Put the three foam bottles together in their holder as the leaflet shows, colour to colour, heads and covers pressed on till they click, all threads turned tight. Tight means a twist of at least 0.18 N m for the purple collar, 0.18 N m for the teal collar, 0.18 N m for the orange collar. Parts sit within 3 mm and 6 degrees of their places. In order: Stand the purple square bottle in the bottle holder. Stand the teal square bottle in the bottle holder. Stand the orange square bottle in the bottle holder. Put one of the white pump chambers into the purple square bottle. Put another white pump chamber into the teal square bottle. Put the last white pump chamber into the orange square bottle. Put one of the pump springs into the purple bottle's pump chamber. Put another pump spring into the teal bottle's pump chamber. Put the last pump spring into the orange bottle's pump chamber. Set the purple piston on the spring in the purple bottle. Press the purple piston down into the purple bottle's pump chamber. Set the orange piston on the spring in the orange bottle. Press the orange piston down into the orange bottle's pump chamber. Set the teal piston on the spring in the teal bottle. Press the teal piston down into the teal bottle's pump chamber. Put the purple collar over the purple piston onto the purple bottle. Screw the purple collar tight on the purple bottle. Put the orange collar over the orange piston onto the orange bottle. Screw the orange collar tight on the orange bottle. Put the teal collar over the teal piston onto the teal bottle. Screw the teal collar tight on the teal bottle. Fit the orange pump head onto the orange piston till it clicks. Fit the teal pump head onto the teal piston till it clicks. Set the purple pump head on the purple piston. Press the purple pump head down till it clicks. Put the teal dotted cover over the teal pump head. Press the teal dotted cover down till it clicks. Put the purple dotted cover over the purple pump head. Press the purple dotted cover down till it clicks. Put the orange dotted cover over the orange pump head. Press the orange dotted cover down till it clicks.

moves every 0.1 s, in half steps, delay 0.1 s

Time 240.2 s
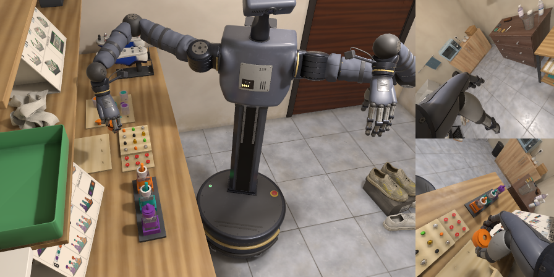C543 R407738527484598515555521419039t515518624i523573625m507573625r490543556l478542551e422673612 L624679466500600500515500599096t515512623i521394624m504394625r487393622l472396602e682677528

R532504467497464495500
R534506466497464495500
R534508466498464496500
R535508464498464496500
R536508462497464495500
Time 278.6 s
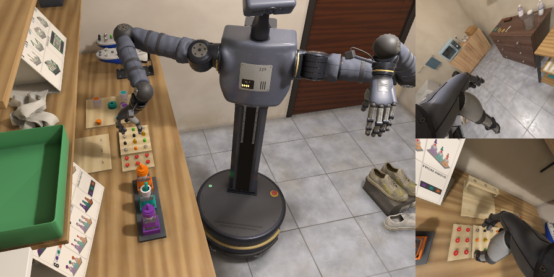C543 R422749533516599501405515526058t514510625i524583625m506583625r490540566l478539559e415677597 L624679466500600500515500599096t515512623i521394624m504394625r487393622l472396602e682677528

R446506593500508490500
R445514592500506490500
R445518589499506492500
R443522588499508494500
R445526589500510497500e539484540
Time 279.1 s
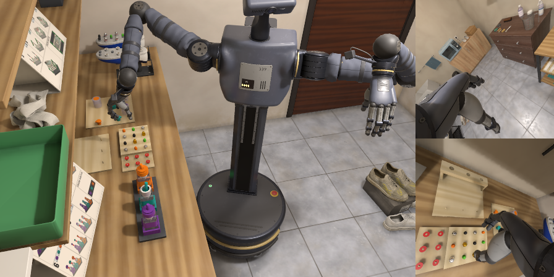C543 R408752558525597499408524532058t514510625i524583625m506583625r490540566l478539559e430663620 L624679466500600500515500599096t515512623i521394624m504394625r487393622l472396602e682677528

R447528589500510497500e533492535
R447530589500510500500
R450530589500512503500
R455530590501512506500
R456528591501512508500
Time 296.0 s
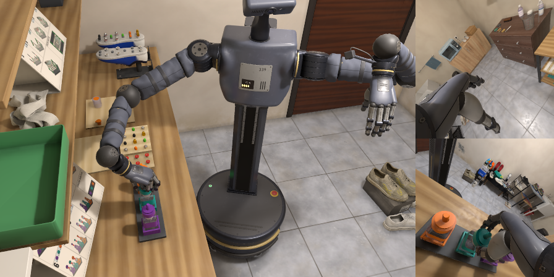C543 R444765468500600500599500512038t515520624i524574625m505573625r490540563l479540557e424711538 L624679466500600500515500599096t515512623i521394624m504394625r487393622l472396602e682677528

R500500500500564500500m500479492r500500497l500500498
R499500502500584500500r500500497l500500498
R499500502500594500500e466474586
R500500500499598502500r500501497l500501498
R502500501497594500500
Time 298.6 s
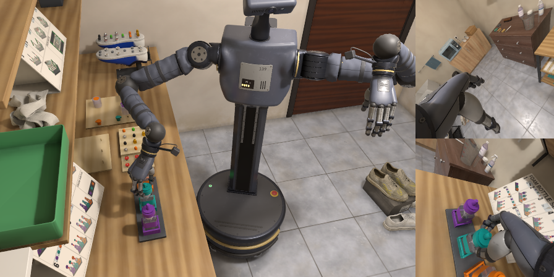C543 R444765468500600501453500412043t515517625i525575626m505575625r490543556l478542551e417714561 L624679466500600500515500599096t515512623i521394624m504394625r487393622l472396602e682677528

R500500500498414499500i499505500m501508500r500498504l500499502
R498498499498422499500t500496500m501505500r500497505l501498505
R498498499498428499500t500500501i499500500m501500500r500499506l500499503
R498498499498430499500m500498500r500499504l501498505
R500500500500428500500r500500504
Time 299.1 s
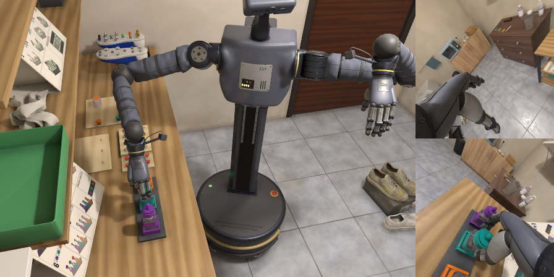C543 R444765468500600500526501404056t515511624i524581626m506583625r490540561l478540555e414706566 L624679466500600500515500599096t515512623i521394624m504394625r487393622l472396602e682677528

R500500500500424500500t500501500r500500502
R500500500501414498500r500500502l500500502e515524450
R500500500501406498500
R501500498498402499500r500500501
R503500500500404500500
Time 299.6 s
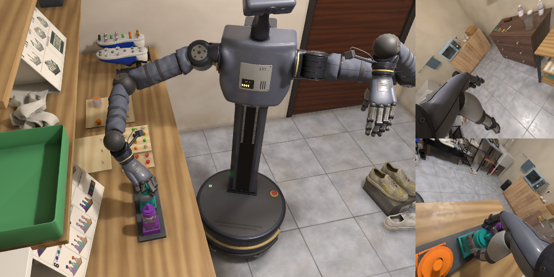C543 R443765468500600501586500449053t515512625i524581626m506581625r490540565l478539559e418712555 L624679466500600500515500599096t515512623i521394624m504394625r487393622l472396602e682677528

R503500500500416500500e532504420
R500500500500436500500
R499498502500466503500
hold
hold
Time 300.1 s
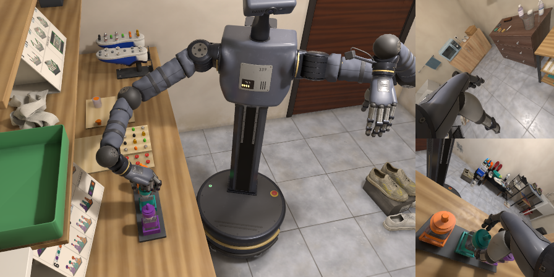C543 R444765468500600500599500512053t515513625i524581626m506581625r490540566l478539559e425714538 L624679466500600500515500599096t515512623i521394624m504394625r487393622l472396602e682677528

R500500500500500500500
hold
hold
Rt500505500i500495500m500495500
R499500502
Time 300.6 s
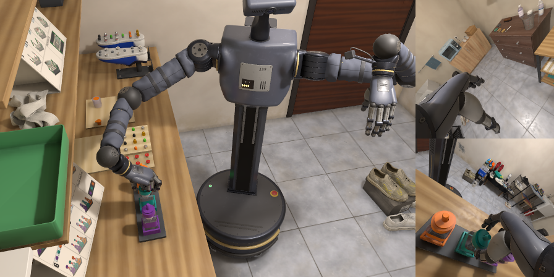C543 R444765468500600500599500513053t515513625i524581626m506581625r490540566l478539559e425714538 L624679466500600500515500599096t515512623i521394624m504394625r487393622l472396602e682677528

Ri500495500m500495500
Rt500504500i500495500m500495500
Rt500504500i500495500m500495500
Rt500499500i500499500m500495500
Rt501511498i500495499m500496499
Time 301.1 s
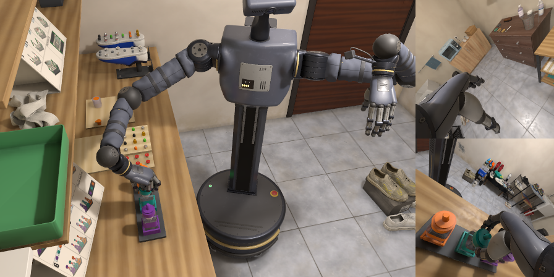C543 R444765468500600500599500513043t515516625i524574626m506574625r490540566l478539559e425714538 L624679466500600500515500599096t515512623i521394624m504394625r487393622l472396602e682677528

Rt502528493i499487497m500490496r500500497l501500498
Rt504542485i498480494m499483493
Rt504542485i498479494m499481493r500500497l501501497
R500500500500508500500t504542484i497477493m499480492r500500497l501500497
R500500500500534500500r500500497
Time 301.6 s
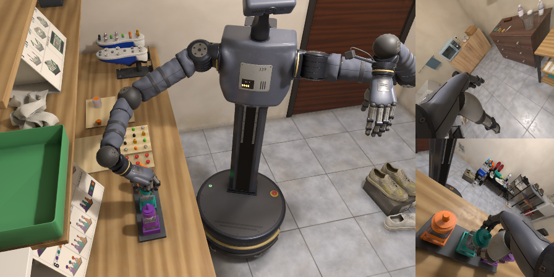C543 R444765468500600500599500513038t515519624i524573625m505573625r490540563l479539557e425714538 L624679466500600500515500599096t515512623i521394624m504394625r487393622l472396602e682677528

R500500500500560500500r500500497l500500498
R499500502500582500500r500500497l500500498e466488576
R499500502500594500500
R500500500498598499500r500501497l500501498
R500500500497594500500
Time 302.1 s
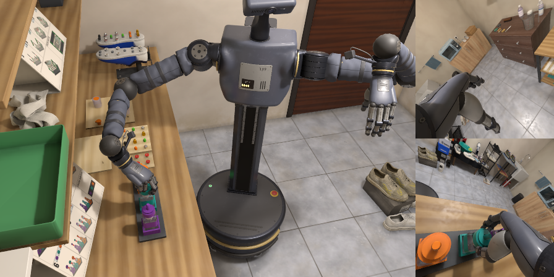C543 R444765468500600501589501455038t514519624i524573625m505573625r490540559l479539553e418712553 L624678466500600500515500599096t515512623i521394624m504394625r487393622l472396602e682677528

R502500501499584502500
R502498501500576500500
R500500500500574500500r499501499l500501499
R500500500500574500500e500506513
R503500500500574500500e508534506
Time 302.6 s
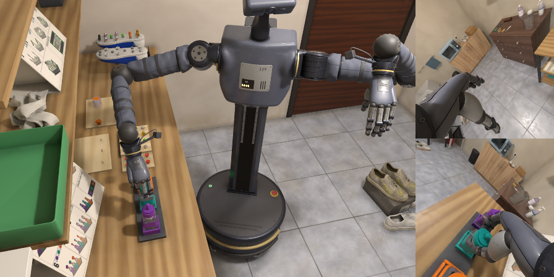C543 R444765468500600500531501405038t514519624i524573625m505573625r490541557l479541552e414705566 L624679466500600500515500599096t515512623i521394624m504394625r487393622l472396602e682677528

R500500500500580500500r500502499e515550494
R497500500500590500500
R498500499500590500500
R500498500502578501500
R500498500502554501500
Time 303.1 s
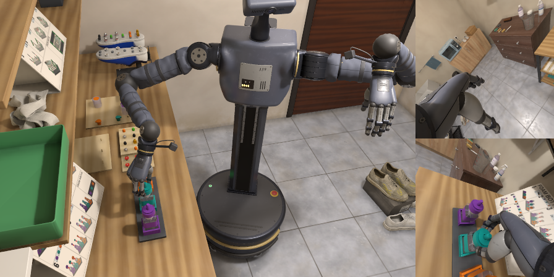C543 R444766468501600499456500410038t514519624i524573625m505573625r490543556l478541551e418717563 L624678466500600500515500599096t515512623i521394624m504394625r487393622l472396602e682677528

R500500500502526501500
hold
hold
hold
hold
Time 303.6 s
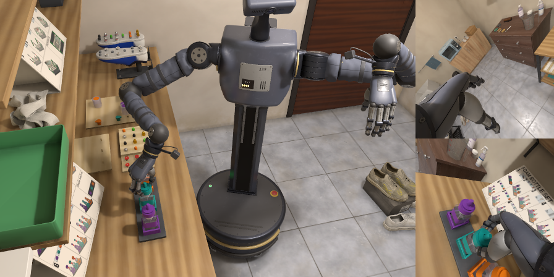C543 R444765468500600500435500424038t514519624i524573625m505573625r490543556l478541551e421722558 L624678466500600500515500599096t515512623i521394624m504394625r487393622l472396602e682677528

Rt502522495i499488498m501490497
R502502501500496500500t501500500i500499500m500499500
R502502501500472500500t500499500i500502500m500501500
R500500500501444498500t500498500i500503500m499503500
R499502502501422498500t499498500i500504500m500504500
R499500502500410500500t500492499i500507500m500508500r500499502l500499501
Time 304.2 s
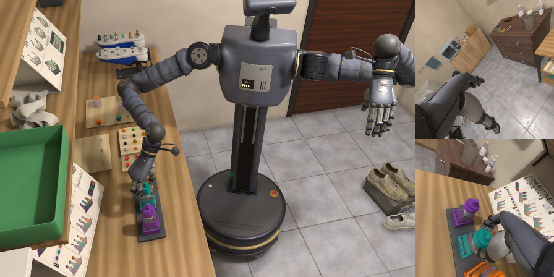C543 R444766468500600500453500412043t515517624i524575625m505575625r490543556l478541551e419718562 L624679466500600500515500599096t515512623i521394624m504394625r487393622l472396602e682677528

R500500500500412500500t500494500i500504500m501507500r500496503l501497503e481448520
R500498497498420499500t501497500m501504500r500499505l500498505
R498496499498424499500t500501500m501500500r500499504l500499503
R498498499500426497500r500501505l500500502
R498500499500426497500r500499505l500501503
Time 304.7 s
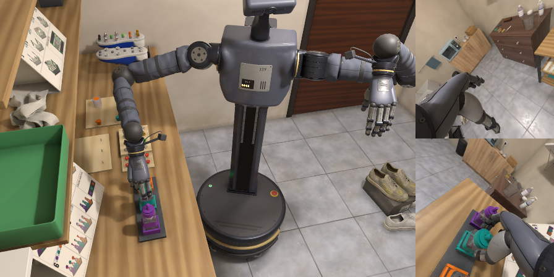C543 R444766468499600501529501404055t515511624i524581626m506582625r490541560l478539555e415708567 L624679466500600500515500599096t515512623i521394624m504394625r487393622l472396602e682677528

R500500500500420500500t500501500
R500500500500410500500r500500502
R501498498498404499500r500500501l501500501
R503500500498402499500
R502500501500408500500
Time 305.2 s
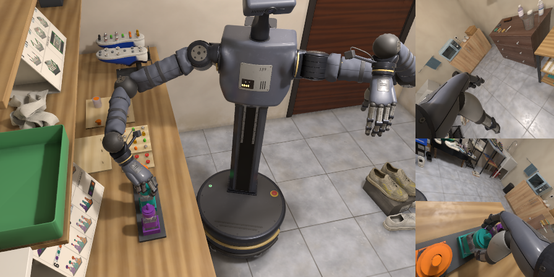C543 R444766468500600500589500454054t515512624i524581626m506581625r490540565l478540558e419714554 L624678466500600500515500599096t515512623i521394624m504394625r487393622l472396602e682677528

R500500500502420501500l500499501e531498425
R500500500500444503500
hold
R499500502500494500500
hold
